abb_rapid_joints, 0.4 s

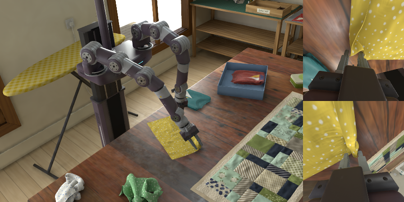R joints -21 103 -1 46 -2 0 -127, 613 18 30, 48 18 -86, 40 82 40, 28. L joints -1 77 20 91 -4 0 -28, 336 184 24, -14 0 -99, -55 -83 8, 28. Torso joints 916. Base. Camera 1366 -1011 1214, -60 57 -56, 72 69 -9
T_ROB_R: MoveAbsJ [-20.6,103.3,-1.1,46.3,-2.3,0.2,-126.8], vmax, fine, tool0;
T_ROB_R: g_MoveTo 27.6;
T_ROB_L: MoveAbsJ [-1.1,77.4,20.0,90.6,-4.4,0.1,-28.0], vmax, fine, tool0;
T_ROB_L: g_MoveTo 28.4;
Set_torso [916.0];
Set_base [0.0,0.0,0.0];

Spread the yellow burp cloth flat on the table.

T_ROB_R: MoveAbsJ [-21.3,102.4,0.2,47.8,-1.7,-3.7,-126.6], vmax, fine, tool0;
T_ROB_L: MoveAbsJ [-0.6,79.2,17.3,92.9,1.2,-4.5,-33.2], vmax, fine, tool0;
Set_base [0.0,0.1,0.0];
